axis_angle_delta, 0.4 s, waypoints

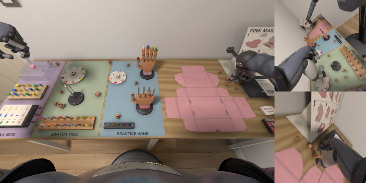R 563 -582 58, 0 0 -100, 27 -96 0, 25, tips 15 27 125, 24 67 125, 6 67 125, -10 40 66, -21 39 60. L 440 409 324, 0 0 -100, -9 100 0, 14, tips 17 -26 106, 17 -68 108, 7 -44 74, -10 -40 66, -21 -39 60. Base. Head 0 56. Camera 121 0 591, 56 0 -83, 0 -100 0

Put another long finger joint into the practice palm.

right position: 0.0 0.1 -1.1; gripper: 2.5; thumb: 0.0 0.1 0.0; index: -0.1 -0.1 0.0; middle: 0.0 -0.1 0.0; ring: 0.0 0.0 0.0; little: 0.0 0.0 0.0
left position: 0.0 0.0 0.0; gripper: 1.5; thumb: 0.0 0.0 0.0; index: 0.0 0.0 0.0; middle: 0.0 0.0 0.0; ring: 0.0 0.0 0.0; little: 0.0 0.0 0.0
base: 0.0 0.0 0.0
